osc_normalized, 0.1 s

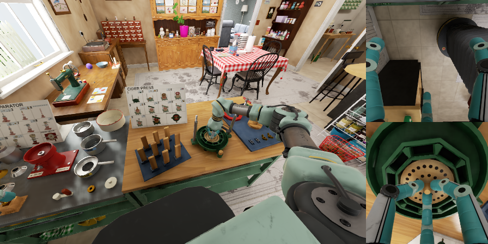R 517 -402 56, 1 0 -100, 16 99 0, 13, tips 0 -14 146, 13 8 146, -12 7 146. L 293 379 363, 0 0 -100, 36 -93 0, 142, tips 0 82 147, 71 -41 147, -71 -41 147. Base. Head -22 43. Camera 102 -30 669, 68 -27 -69, -37 -93 0

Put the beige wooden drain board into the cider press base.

[0.000, 0.000, 0.000, 0.000, 0.000, 0.000, 0.49, 0.000, -0.030, -0.002, 0.029, 0.014, -0.002, -0.033, 0.020, -0.002, 0.000, 0.000, 0.000, 0.000, 0.000, 0.000, -1.00, 0.000, 0.000, 0.000, 0.000, 0.000, 0.000, 0.000, 0.000, 0.000, 0.000, 0.000, 0.000, 0.000, 0.000]
